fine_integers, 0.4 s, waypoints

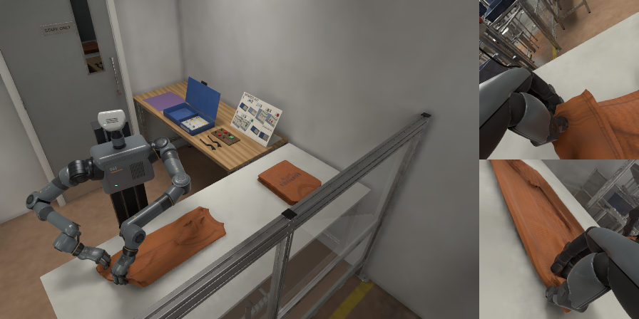R 407 -254 821, 13 19 -97, 59 77 23, 21, tips 17 28 123, 25 64 125, 6 67 125, -14 64 121. L 597 -196 907, 0 1 -100, -46 89 1, 0, tips 18 -43 121, 25 -60 125, 6 -59 124, -13 -54 122. Base. Camera 1544 -206 2195, -67 43 -60, 53 85 2
40730,-25386,82076,9731,29006,3490,2062,1684,2815,12320,2503,6381,12466,560,6672,12456,-1410,6404,12113,59692,-19576,90689,-7490,30506,142,28,1762,-4264,12084,2465,-5987,12509,560,-5897,12434,-1318,-5399,12171,0,0,0

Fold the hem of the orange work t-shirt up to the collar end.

40882,-25133,81838,9703,28915,3879,953,1700,3309,12317,2496,5801,12468,560,5872,12462,-1390,5788,12118,59710,-19597,90707,-7491,30507,143,0,2089,-6715,10837,2271,-3945,11672,560,-4910,11953,-1329,-5320,12070,3,0,3
